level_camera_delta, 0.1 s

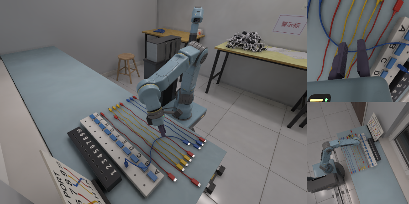R 49 466 392, 33 89 -31, -14 -28 -95, 19. Base. Camera 555, 1 60 80, 100 -2 0

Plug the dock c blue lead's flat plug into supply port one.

R514506511502510484500 B500500500
